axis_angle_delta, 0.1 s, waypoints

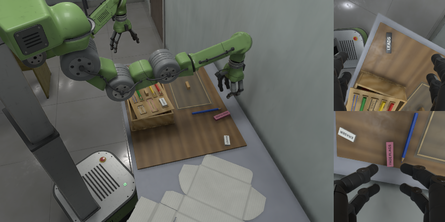R 607 -437 188, 0 0 -100, 29 96 0, 33, tips 18 -24 147, 18 25 146, -18 25 146, -18 -24 146. L 500 187 189, 0 0 -100, 100 -8 0, 126, tips 18 73 147, 18 -73 147, -18 -73 147, -18 73 147. Base. Camera -159 -833 964, 46 48 -74, 72 -69 0

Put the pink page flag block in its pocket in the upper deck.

right position: 0.0 0.0 -0.2; rotation: 0.12 0.78 -0.62 0.4; gripper: 3.3; thumb: 0.0 0.0 0.0; index: 0.0 0.0 0.0; middle: 0.0 0.0 0.0; ring: 0.0 0.1 0.0
left thumb: 0.0 0.0 0.0; index: 0.0 -0.1 0.0; middle: 0.0 0.0 0.0; ring: 0.0 0.1 0.0
base: 0.0 0.0 0.0
